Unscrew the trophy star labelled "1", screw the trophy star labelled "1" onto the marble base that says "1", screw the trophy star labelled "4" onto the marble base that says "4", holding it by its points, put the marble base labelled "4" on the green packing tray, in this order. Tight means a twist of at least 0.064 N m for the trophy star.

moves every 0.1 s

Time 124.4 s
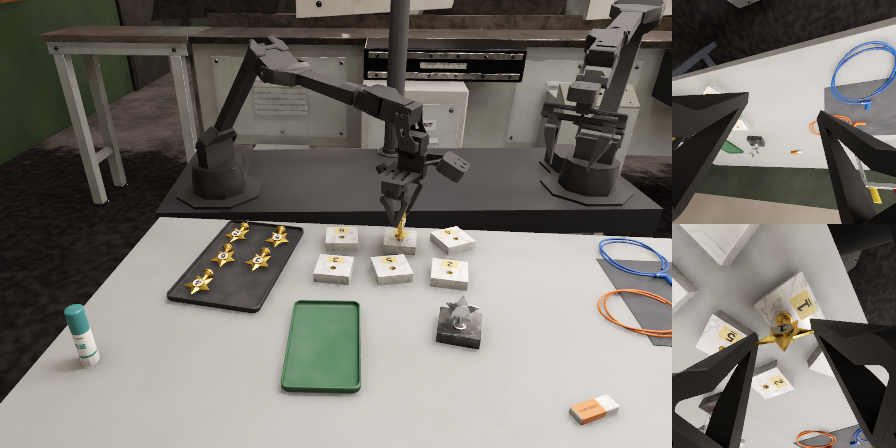C529 R529616458494600498549505587050 L614594475475592472583506445066

R500507501498554500500
R499508501497565500500
R499508501497568500500
R499508502497569500500
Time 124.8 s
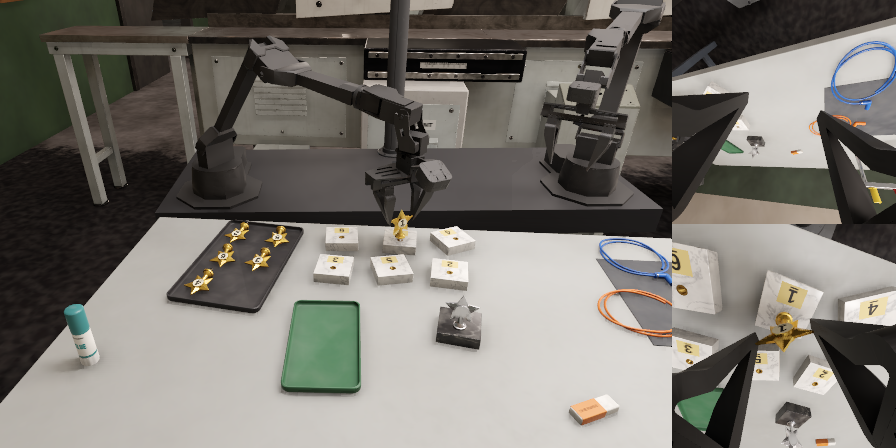C529 R529616458494600498594506533050 L614594475475592472583506445066

R499508502496569500500
R499508502496568500500
R499508501496568500500
R500508502497568500500
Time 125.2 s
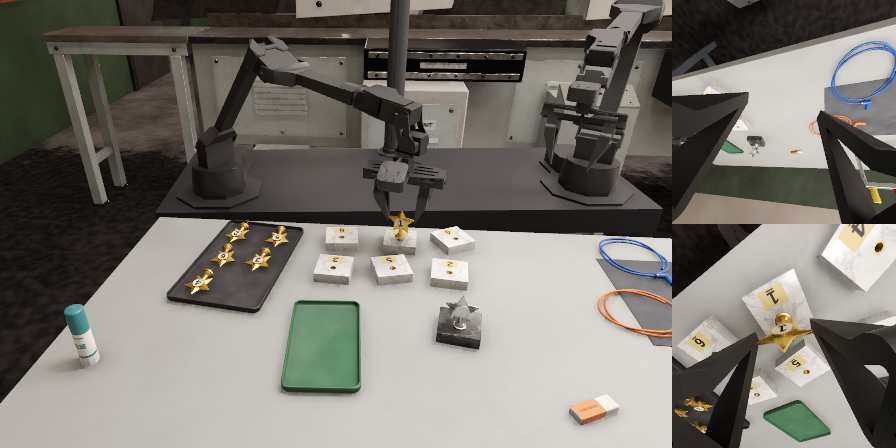C529 R529616458494600498590505456050 L614594475475592471583506445066

R500508502497568500500
R500508502497568500500
R500508502497568501500
R500507502496568501500
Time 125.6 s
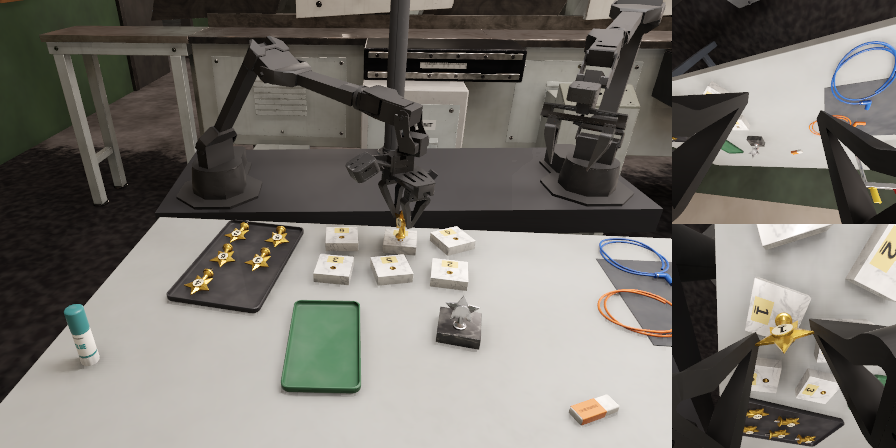C529 R529616458494600498532501405049 L614594475475592471583506445066

R500507502496568501500
R500507501496568501500
R500501500497556499500
R501490499497535498500
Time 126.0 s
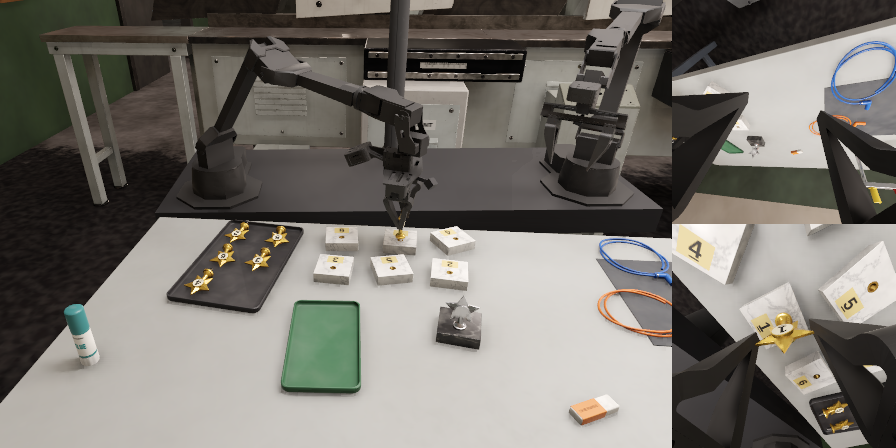C529 R529616458493600499462496407049 L614594475475592471583506445066

R501484498497516497517
R501483498
hold
hold
R502483498498488497500
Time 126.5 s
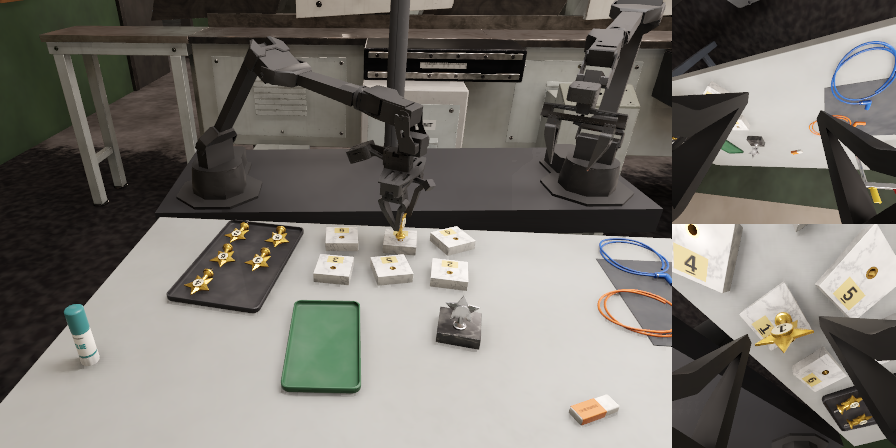C529 R529616458493600499455496411066 L614594475475592471583506445066

R502483498499467498500
R502483497500446498500
R502483497501435499500
R502483498501432499500
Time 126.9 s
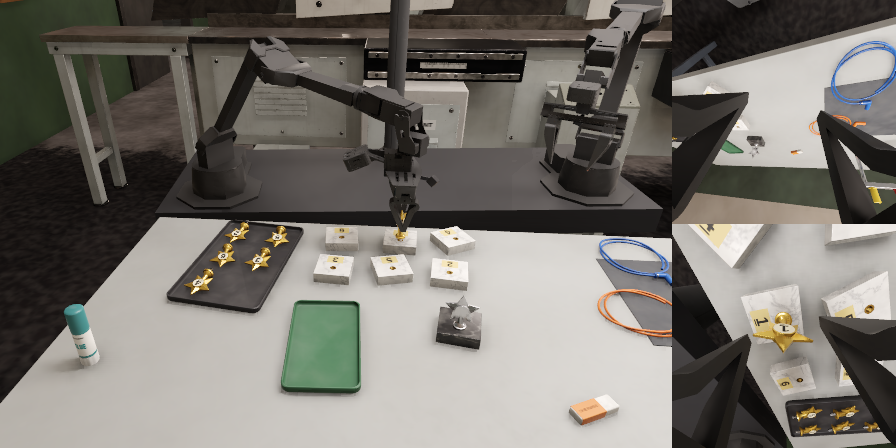C529 R529616458493600499492498400066 L614594475475592471583506445066

R503483498501432499500
R503483498501432498500
R503483499501432498500
R503483499501432498500
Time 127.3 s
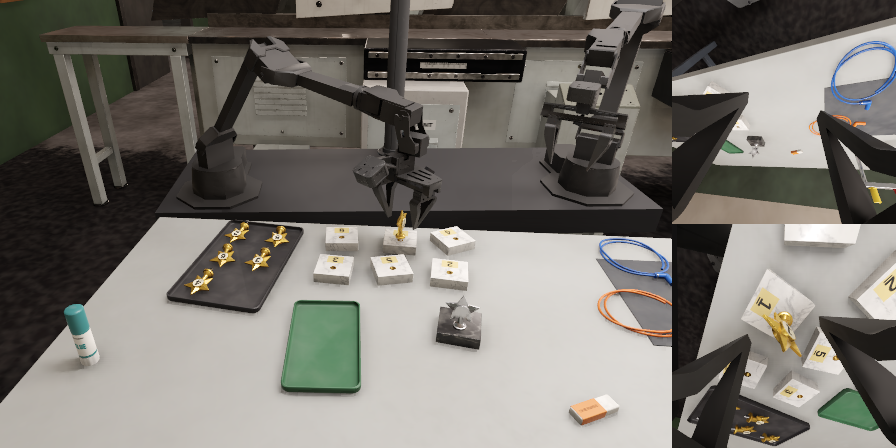C529 R529616458493600498572504431066 L614594475475592471583506445066

R502483499501432498500
R502483499501432499500
R502482498501432498500
R502482498501431498500
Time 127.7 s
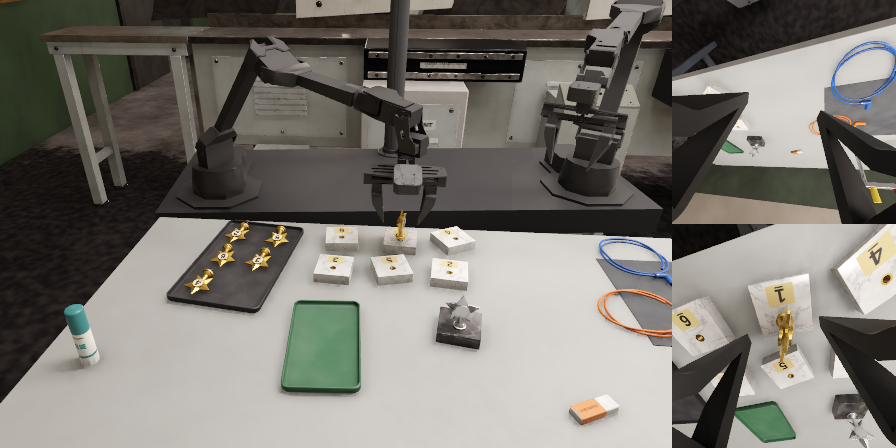C529 R529617458493600498600507501066 L614593475475592471583506445066

R502482498501431498500
R502482498501432498500
R502481498501432498500
R501481498501444498500
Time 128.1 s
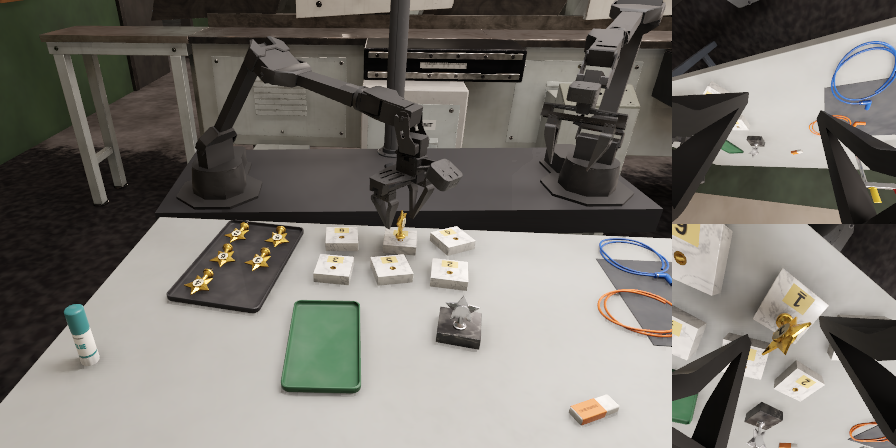C529 R529617458494600498569506572066 L614593475475592471583506445066

R501481498500464497500
hold
hold
hold
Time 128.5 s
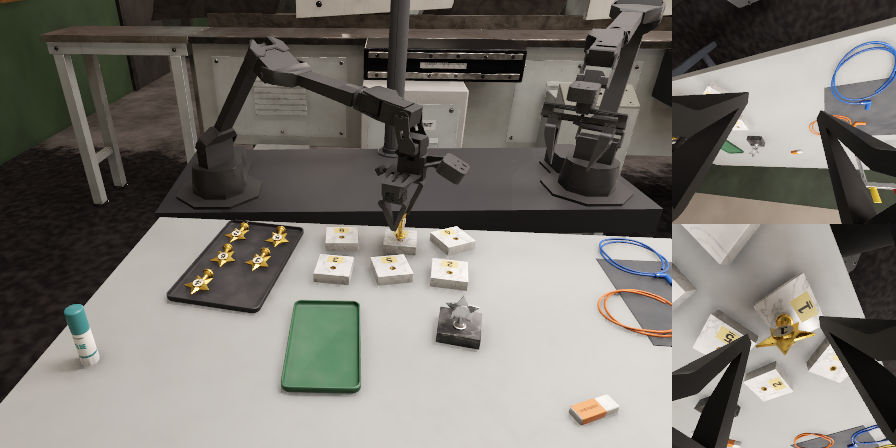C529 R529617458494600499543504590066 L614593475475592471583506445066

hold
R501481498497500497460
R501481498497500497460
R501481498497500497460
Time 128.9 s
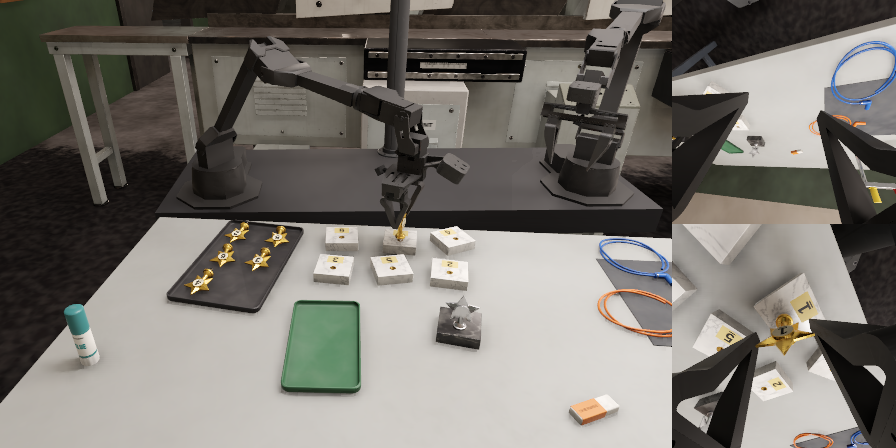C529 R529617458494600499543504590048 L614593475475592471583506445066

R502481498498500497490
R501488499499500498490
R499501501500500500490
R499507501500513500500
R499508501499535500500
R499508502497555500500
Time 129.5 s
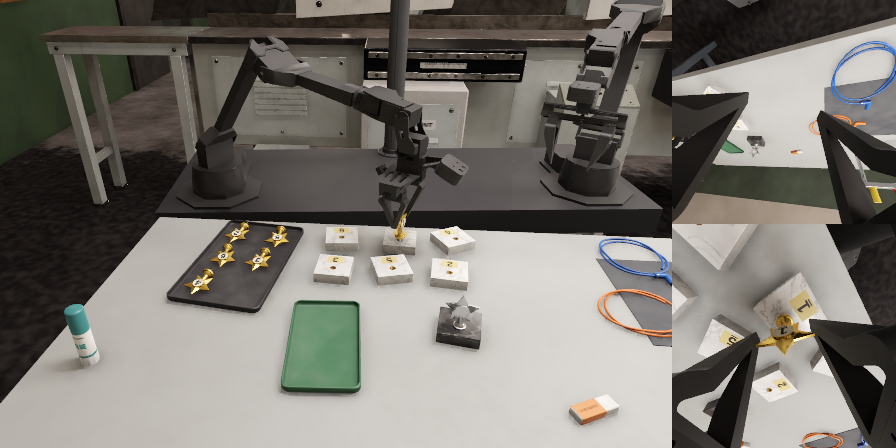C529 R529617458494600499555505584048 L614593475475592471583506445066

R499508502497565500500
R499508501496568500500
R499508501496568501500
R499508501496568501500
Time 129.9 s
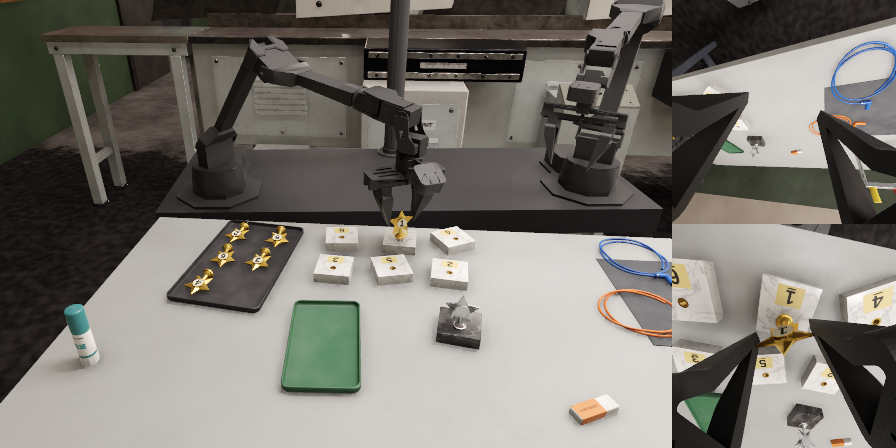C529 R529617458494600498594506533048 L614593475475592471583506445066

R499508501496568501500
R499508501496568501500
R499508501496569501500
R499508501496569501500
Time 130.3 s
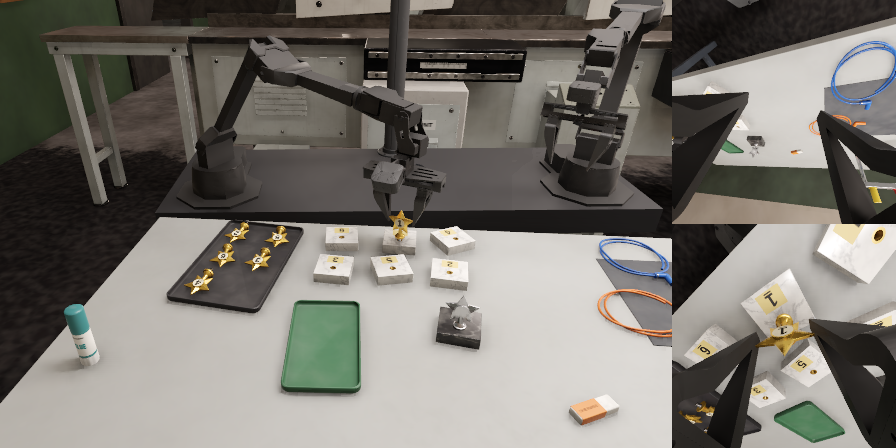C529 R529617458494600498585504447048 L614593475475592471583506445066

R499508501496568501500
R499508501497568501500
R499508501497568501500
R499508502497568501500
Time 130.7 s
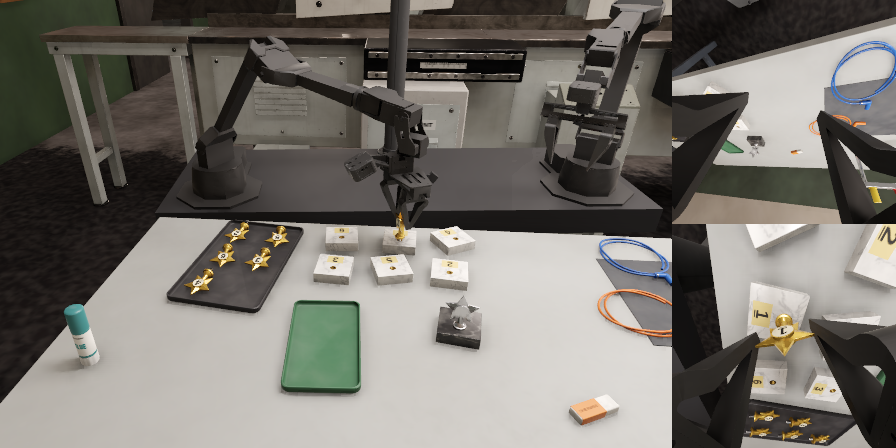C529 R529617458494600498532500405048 L614593475475592471583506445066

R499508502497569501500
R500501501497557500500
R501489500497536498500
R501482499497516498518
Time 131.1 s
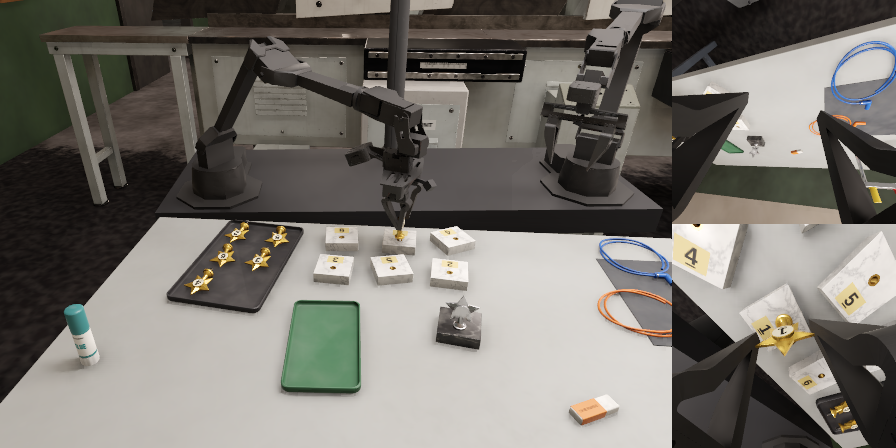C529 R529617458493600499458496409048 L614593475475592471583506445066

R502481499
hold
hold
R503483498498488497500
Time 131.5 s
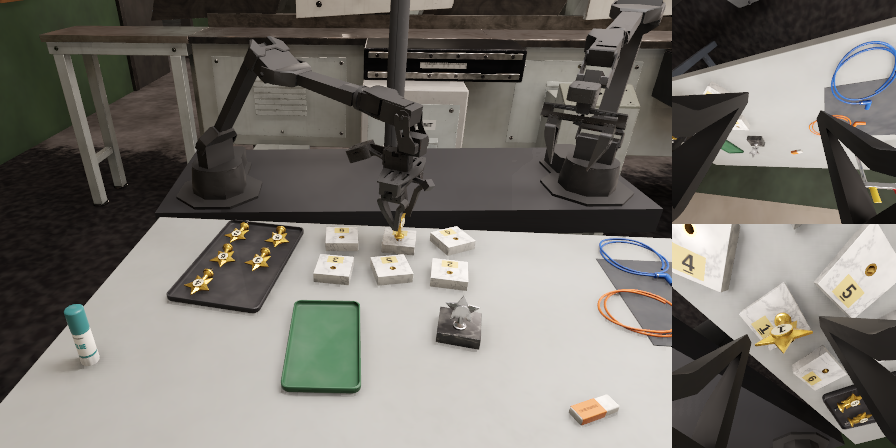C529 R528616458493600499454496411066 L614593475475592471583506445066

R503483498500466497500
R503483498501446498500
R503483498501436498500
R503483498501433498500
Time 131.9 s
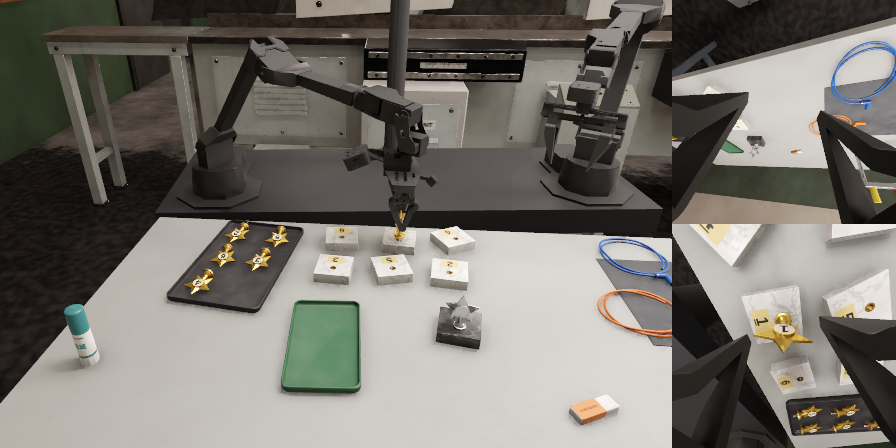C529 R529616458493600499501499400066 L614593475475592471583506445066

R503484497501432498500
R503484498501432498500
R503484498501432498500
R503484498501432499500
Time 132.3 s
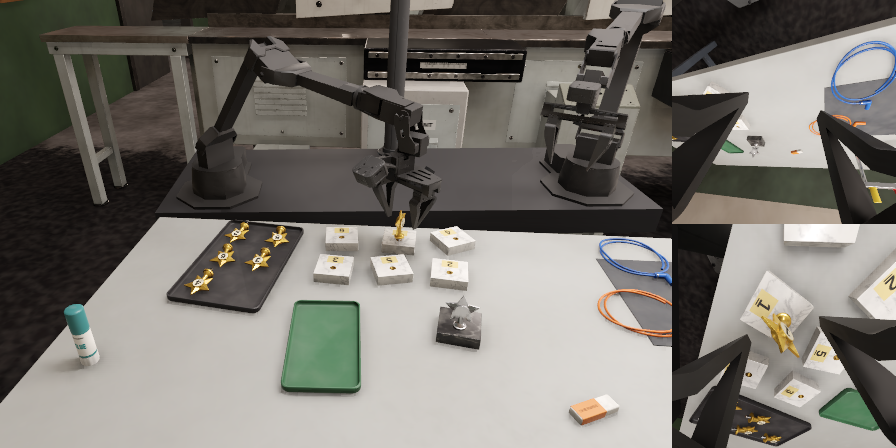C529 R529616458493600498571504430066 L614593475475592471583506445066

R503484499501432499500
R503484499501432499500
R503484499502432499500
R503484499502432498500
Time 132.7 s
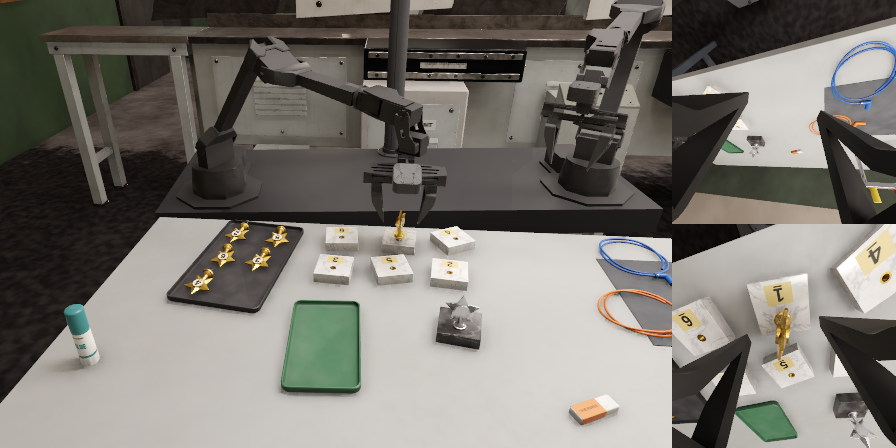C529 R529616458493600498600507501066 L614593475475592471583506445066

R502484499502432498500
R502484498502432498500
R502484498501432498500
R502484498501444498500
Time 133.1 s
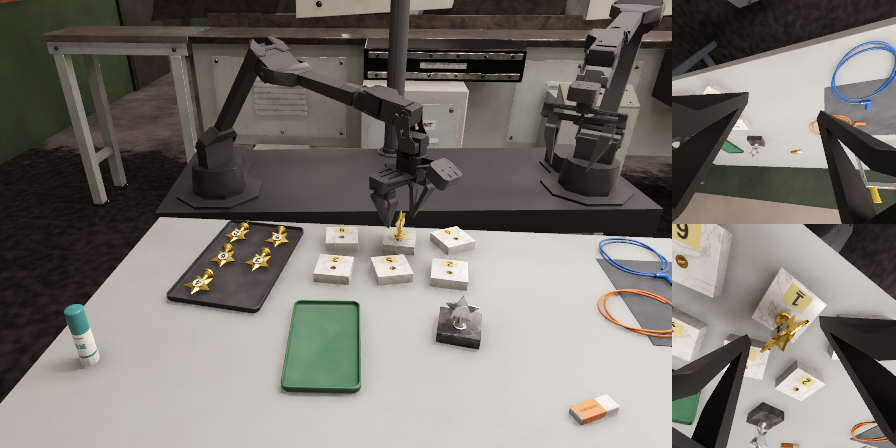C529 R529616458494600499570505571066 L614593475475592471583506445066

R502484498499465498500
hold
R502484498498495497500
hold
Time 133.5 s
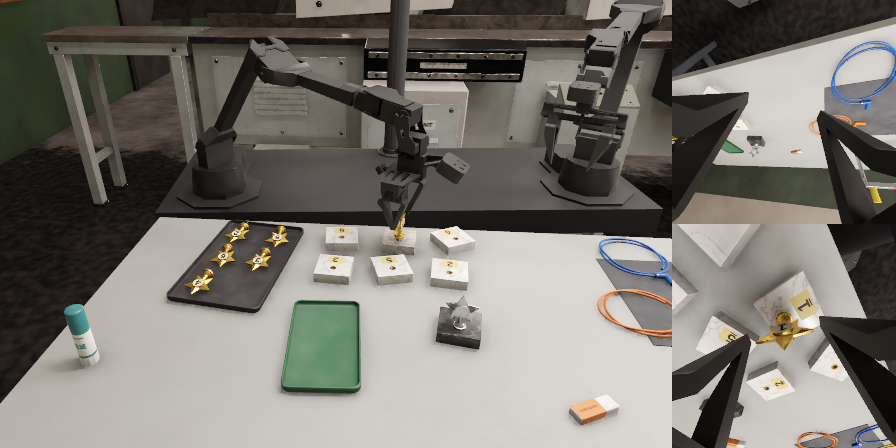C529 R529616458494600498546504589066 L614593475475592471583506445066

hold
R502484498498500497460
R502484498498500497460
R502484498498500497460
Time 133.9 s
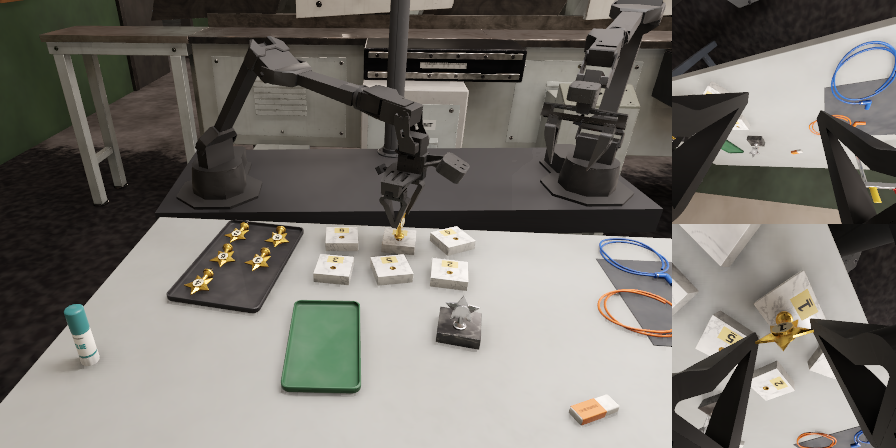C529 R529616458494600498545504589050 L614593475475592471583506445066

R502484498498500497490
R501490499499500498490
R500502501500500500490
R499508501500512501500
R499509501499533501500
R499509501498553500500
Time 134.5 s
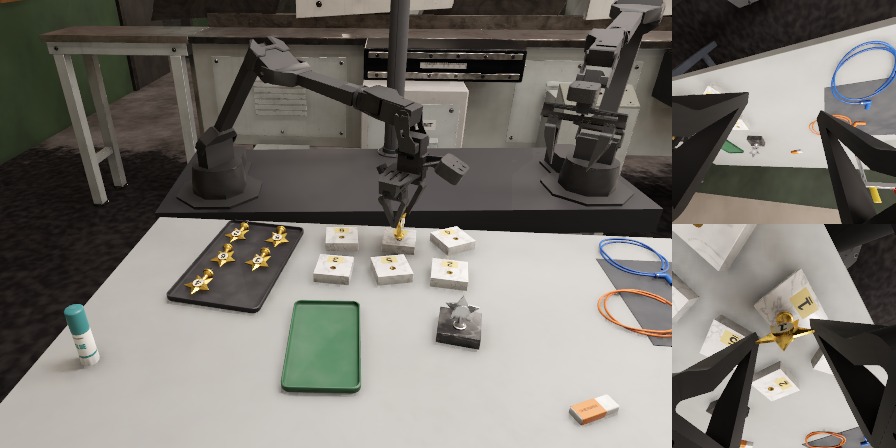C529 R529616458494600498551505586049 L614593475475592471583506445066

R499509501497564500500
R499508501496568500500
R500507501496568500500
R500507501496568500500
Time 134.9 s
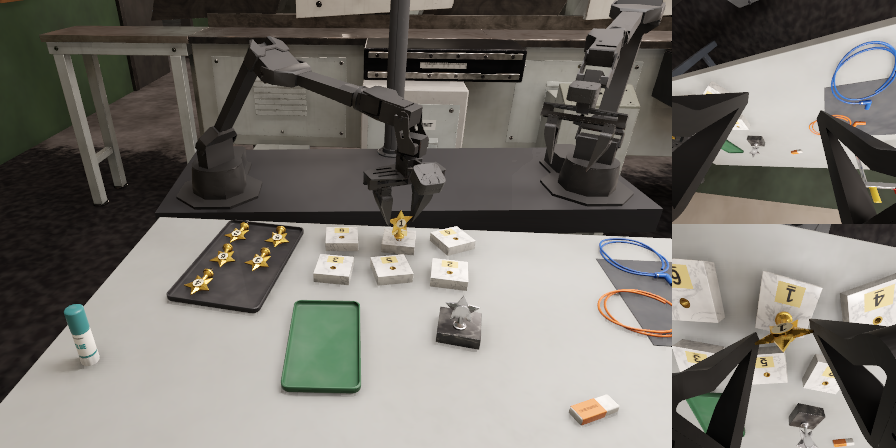C529 R529617458493600499595507531049 L614593475475592471583506445066

R500507502496568500500
R500507502496568500500
R501508502496568500500
R501508502496567501500
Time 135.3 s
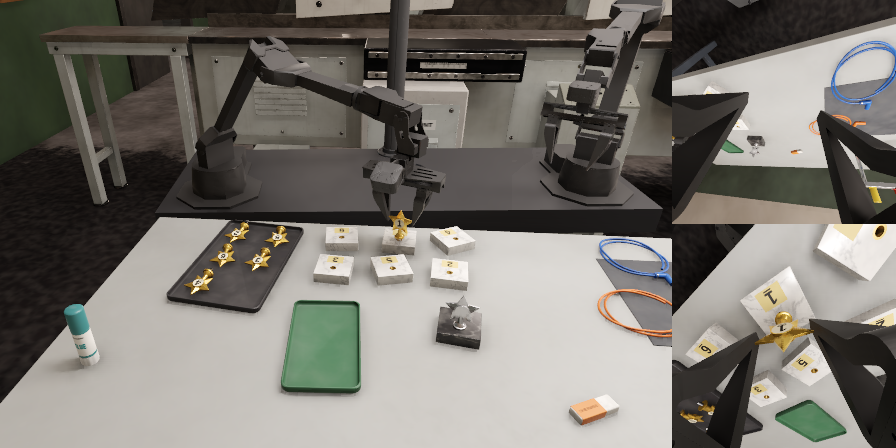C529 R529617458493600499589505455049 L614593475475592471583506445066

R501508502496567501500
R501508502496567501500
R501508501496567501500
R501508501496567500500
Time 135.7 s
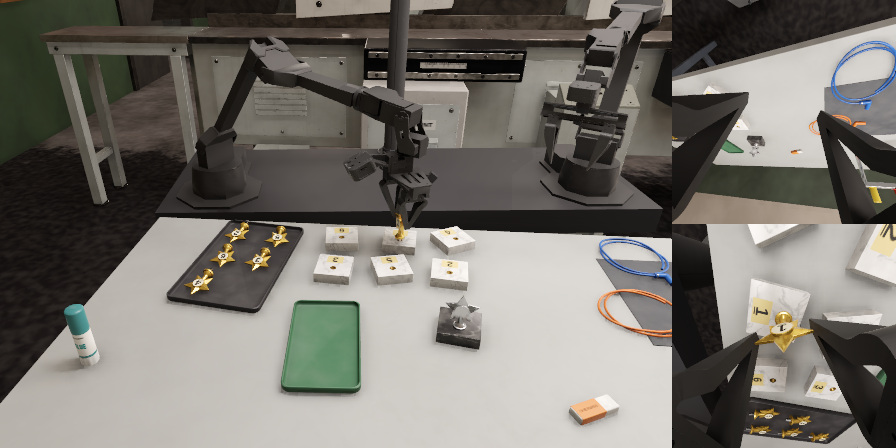C529 R528617458493600499532501405049 L614593475475592471583506445066

R502508501495568500500
R502501500496556499500
R503490498496535497500
R504484497496516497517
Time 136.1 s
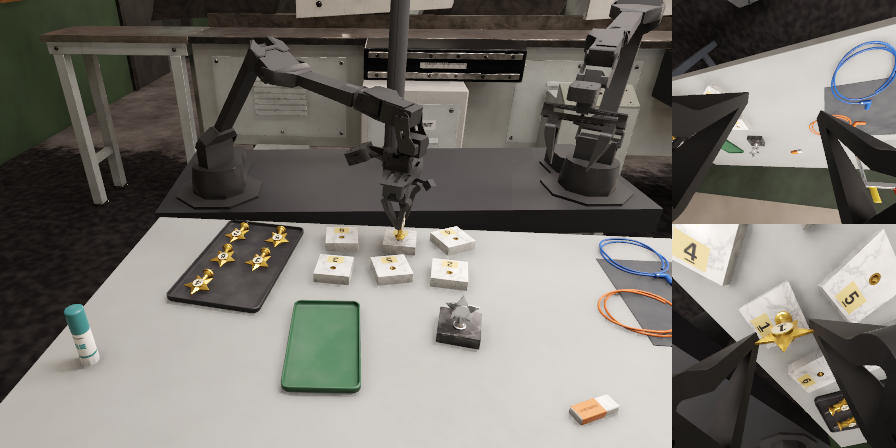C529 R529617459493600500462497407049 L614593475475592471583506445066

hold
R503483497
R503485498
R503485498498488497500
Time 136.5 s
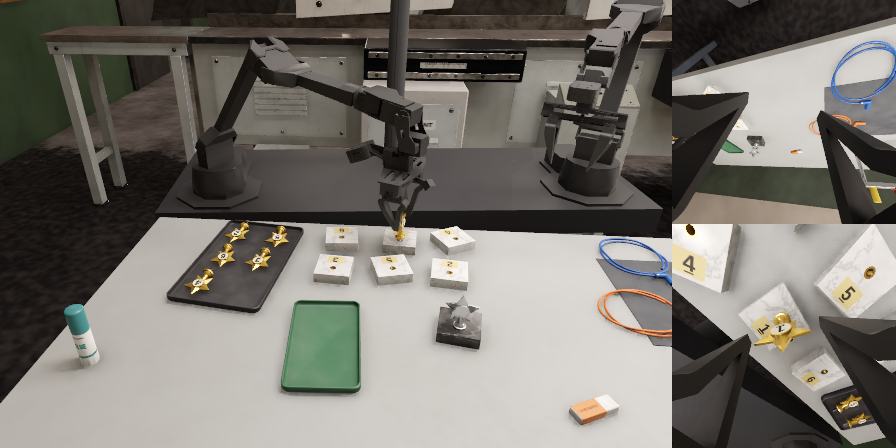C529 R529616458493600499455496411066 L614593475475592471583506445066

R503485498500466498500
R503485498501445498500
R503485498501435498500
R503485498501432498500
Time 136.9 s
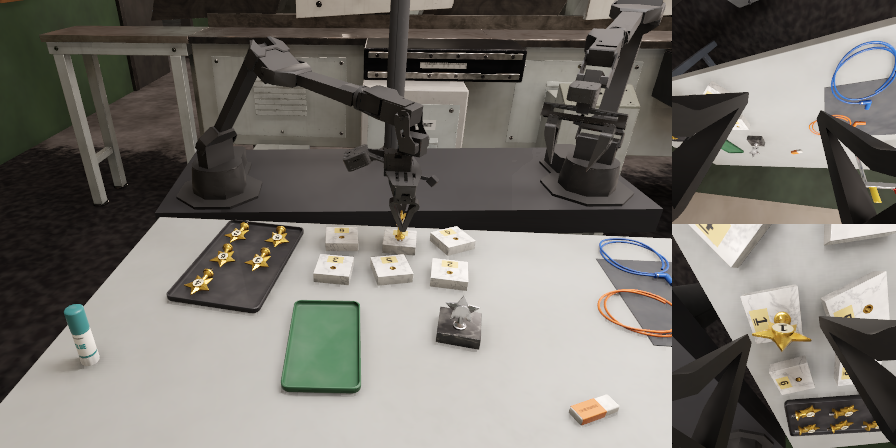C529 R529616458493600499493498400066 L614593475475592471583506445066

R503485499501432498500
R502484499501432499500
R502484500501431499500
R502484500501431499500
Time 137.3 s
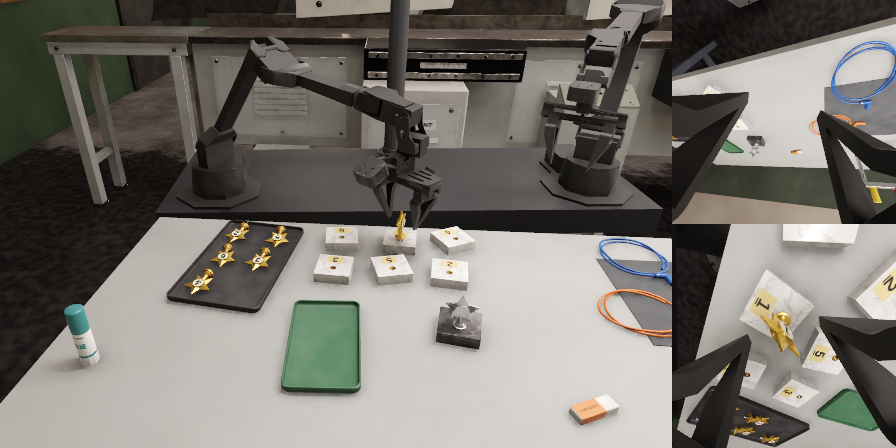C529 R529616458493600498572504431066 L614593475475592471583506445066

R503484500501431499500
R503483499501431499500
R503483499501432498500
R503483499501432498500
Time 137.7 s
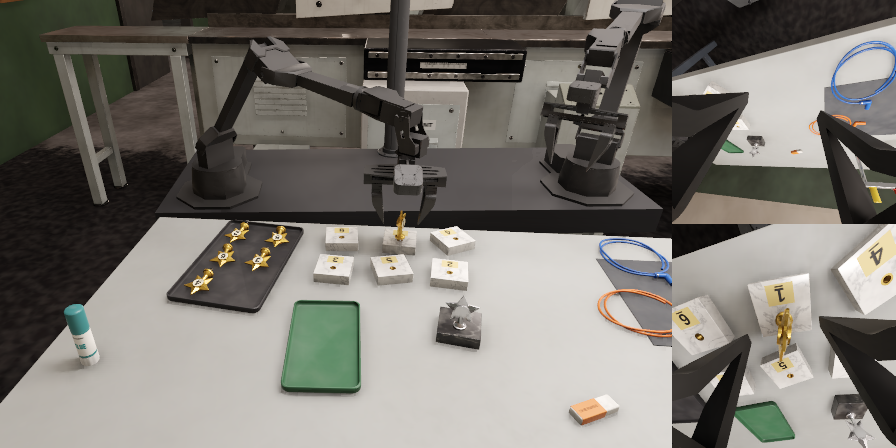C529 R529617458493600498600507502066 L614593475475592471583506445066

R503483499502432498500
R502482499502431499500
R501482498502431499500
R501482498501444498500
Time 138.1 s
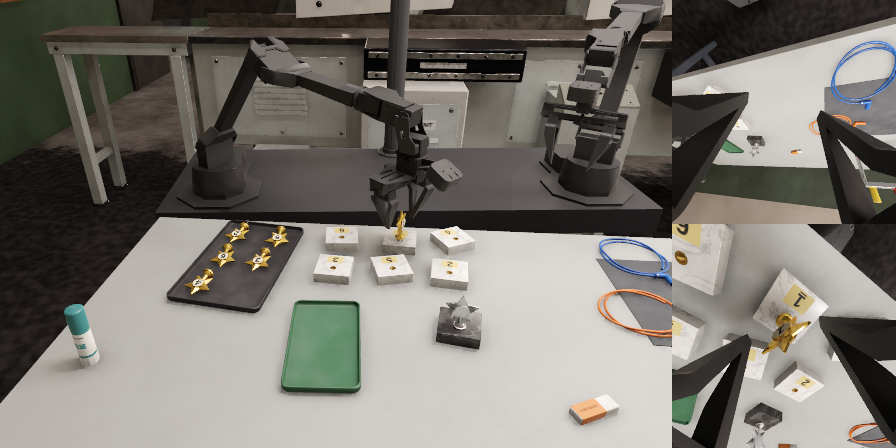C529 R529617458493600499575506566066 L614593475475592471583506445066

R502482497499465497500
hold
hold
hold
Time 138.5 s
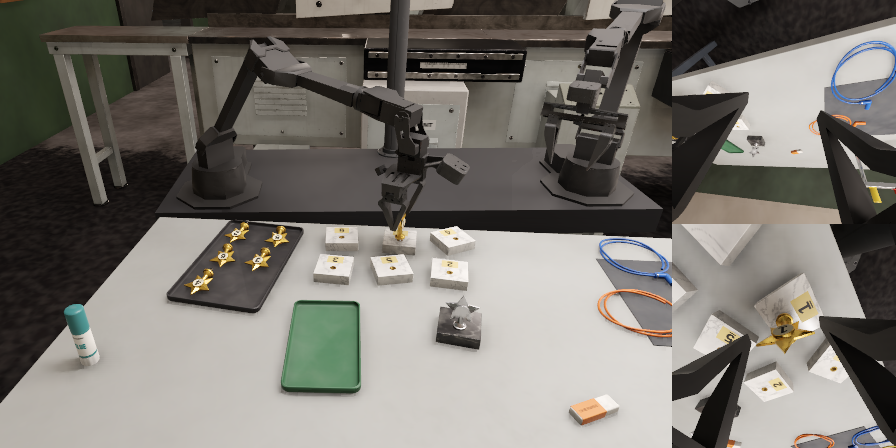C529 R529617458493600499543504590066 L614593475475592471583506445066

hold
R502482497498500496460
R502482497498500496460
R502482497498500496460
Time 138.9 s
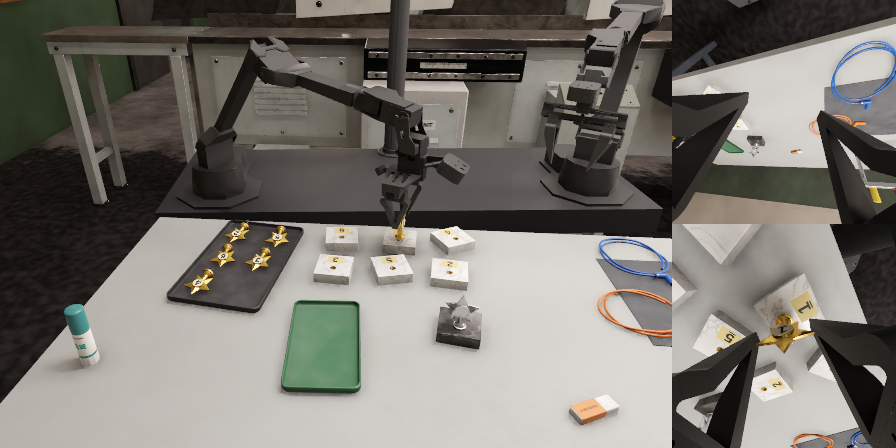C529 R529617458494600499543504590049 L614593475475592471583506445066

R502482497498500497490
R501489499498500498490
R499501501500500500490
R499507502500512501500
R499508503499534501500
R499508503497554500500
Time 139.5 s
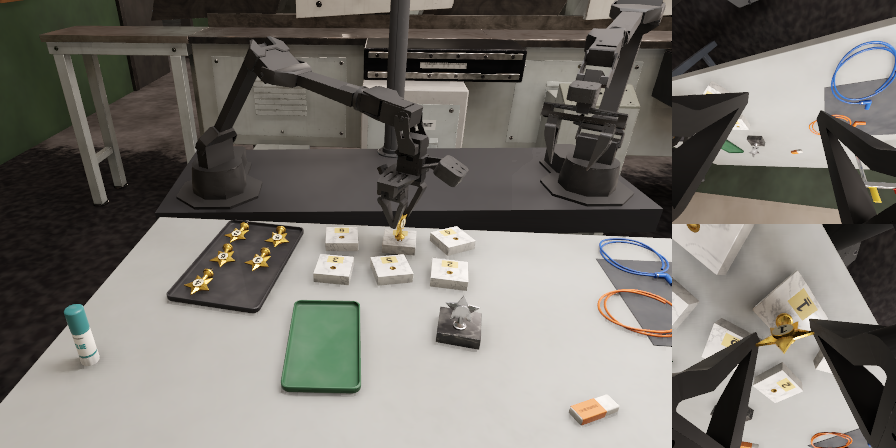C529 R529617458493600499561505579049 L614593475475592471583506445066

R499508502496565500500
R499508502496568500500
R499508502496568501500
R499508502496568501500
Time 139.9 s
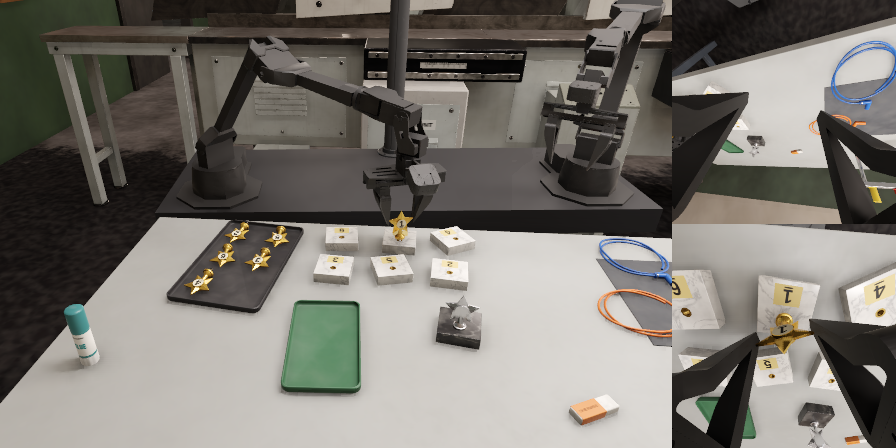C529 R529617458494600498597506523049 L614593475475592471583506445066

R499508502496568501500
R499508502496568501500
R499508502496568501500
R499508502496568501500
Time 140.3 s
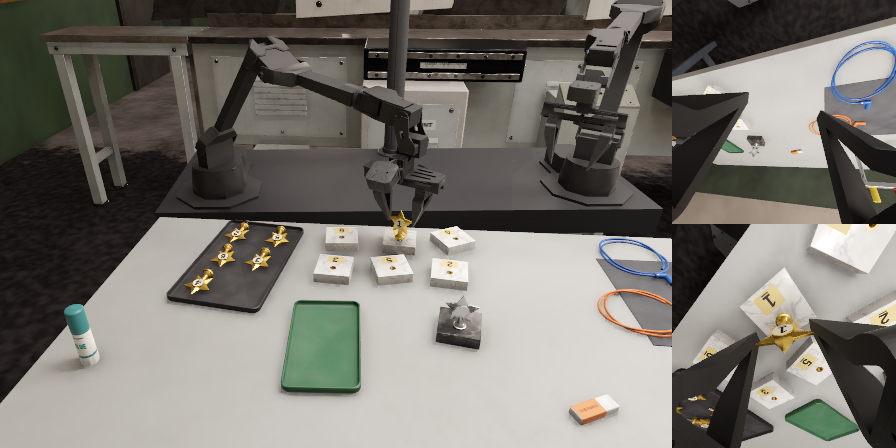C529 R529617458494600498579504439049 L614593475475592471583506445066

R499508501496568501500
R499508501496568501500
R499508502496568501500
R499508502496568501500
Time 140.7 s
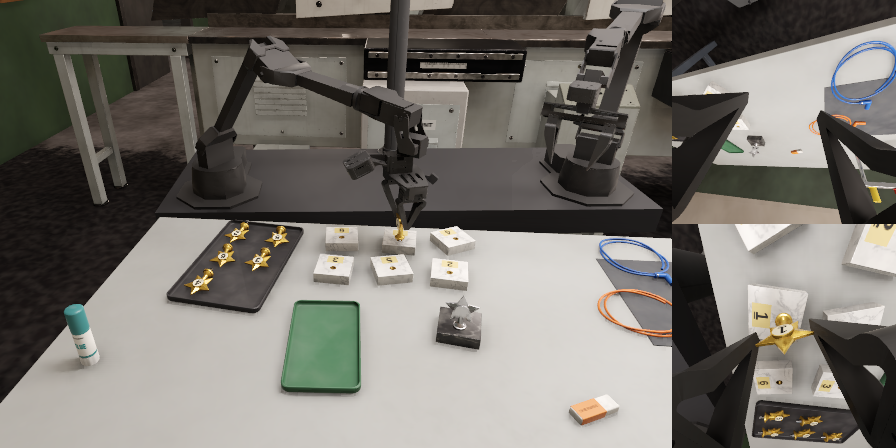C529 R529617458493600498513499401049 L614593475475592471583506445066

R499508502497568501500
R500501501497556500500
R502490500497535498500
R503484500497516498517
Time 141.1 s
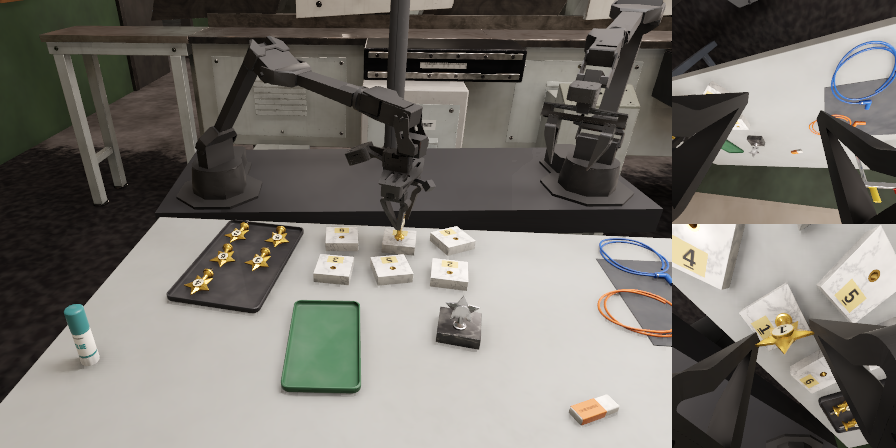C529 R529617458493600499457496410051 L614593475475592471583506445066

R503483499
hold
hold
R503486499499488497500
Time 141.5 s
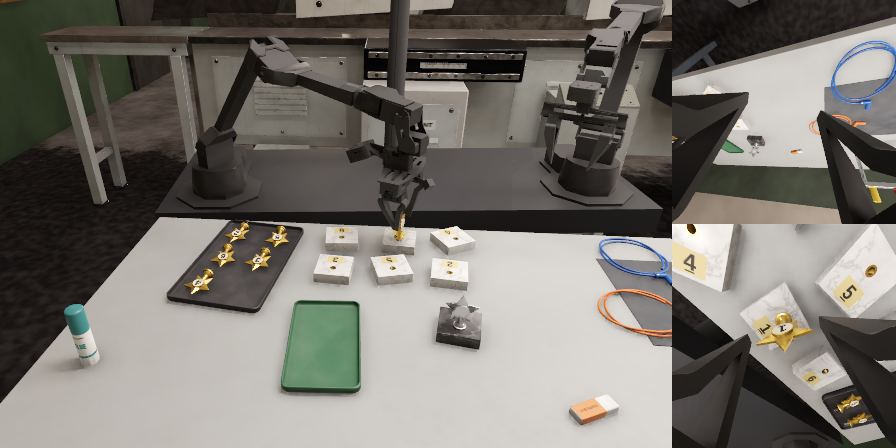C529 R529616458493600499455496411066 L614593475475592471583506445066

R503486499500466498500
R503486498501446498500
R503485498501435498500
R503485498502432499500
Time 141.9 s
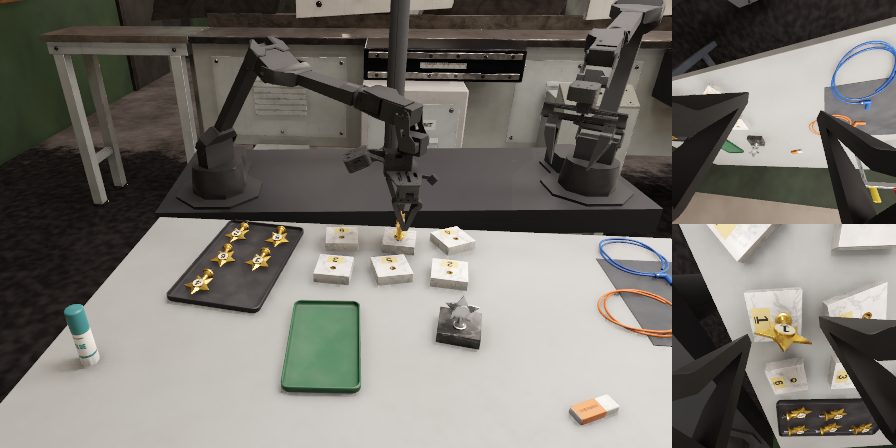C529 R529616458493600498512499401066 L614593475475592471583506445066

R503485498502432499500
R503485498502432499500
R503485498501432499500
R503486498501432499500
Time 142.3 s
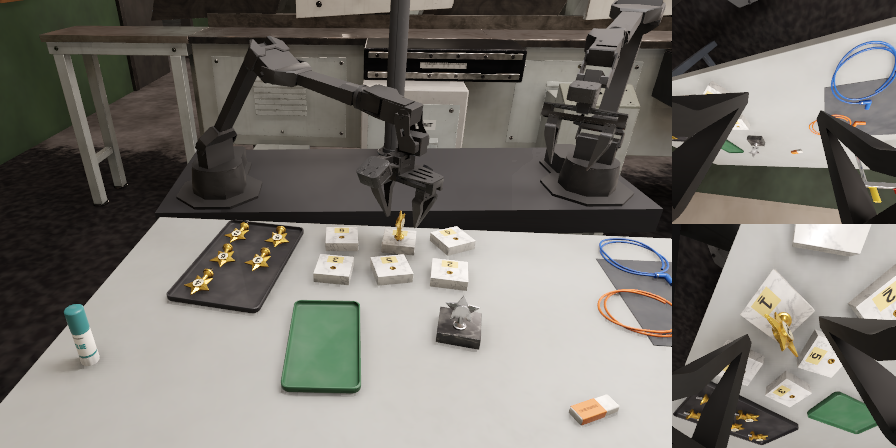C529 R529616458493600498578504438066 L614593475475592471583506445066

R503486498501432499500
R503486499502432499500
R502486499502431499500
R502486499502431499500
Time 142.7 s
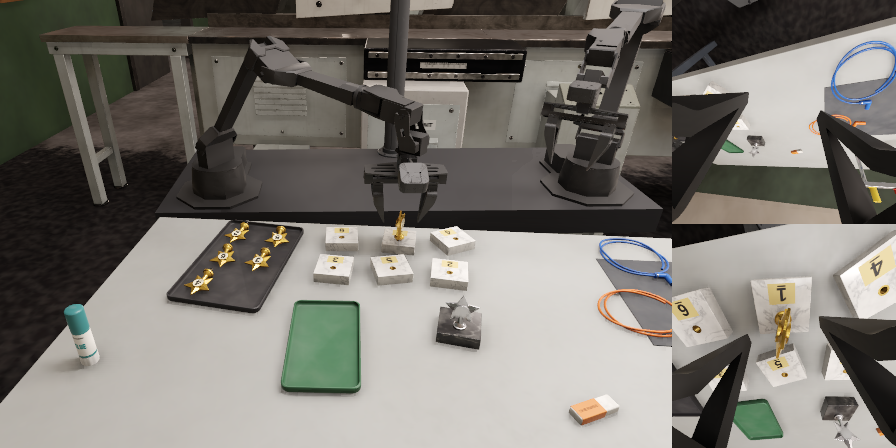C529 R529616458493600498599507512066 L614593475475592471583506445066

R502487499502432498500
R502487499502432498500
R502486498502432499500
R502485498501444498500
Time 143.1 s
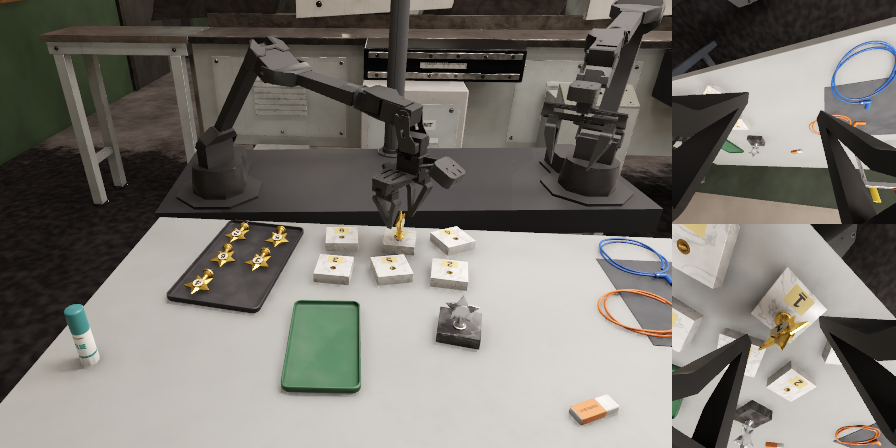C529 R529616458494600498562505578066 L614593475475592471583506445066

R501485498500464498500
hold
hold
hold
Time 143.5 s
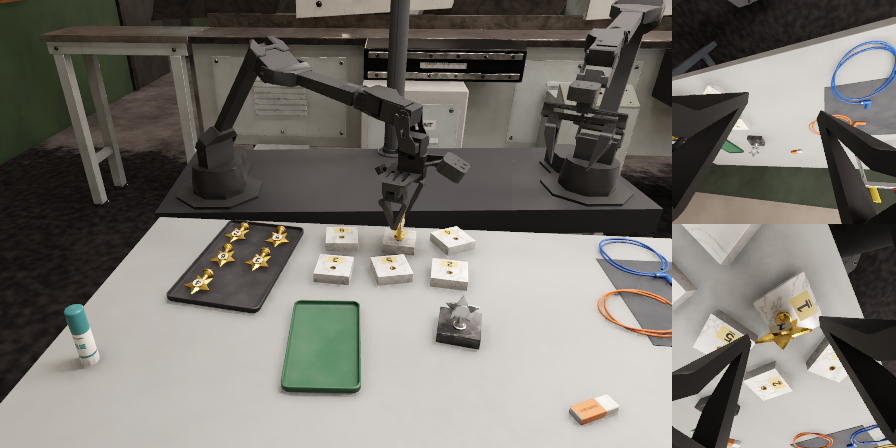C529 R529616458494600498543504590066 L614593475475592471583506445066

hold
R502485498498500497460
R502485498498500497460
R502485498498500497460
R502485498498500497490
R501491499499500498490
R499502500500500500490
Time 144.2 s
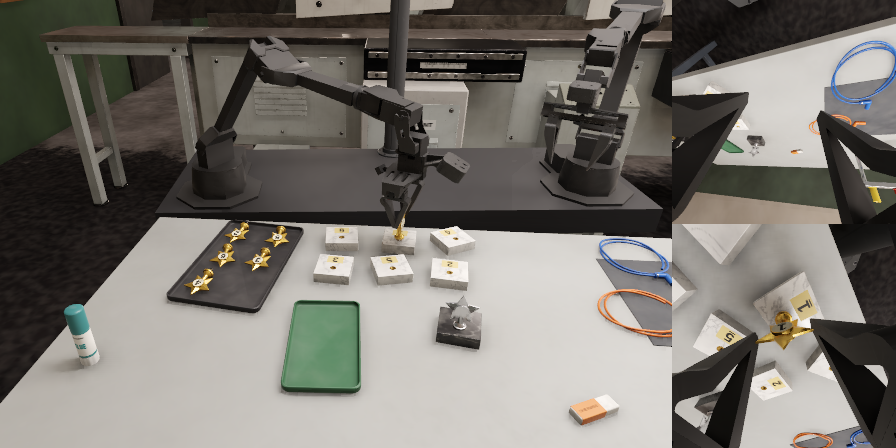C529 R529616458494600499543504590050 L614593475475592471583506445066

R499507501500512501500
R499508502499534501500
R499508502498554500500
R499508502497565500500
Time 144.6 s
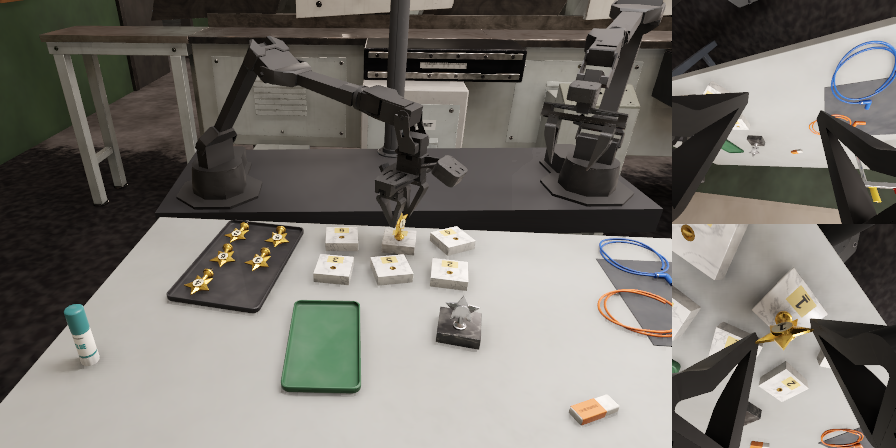C529 R529616458494600498568505573050 L614593475475592471583506445066

R500508502496568500500
R500508503496569501500
R500507503496568501500
R500507503496568500500
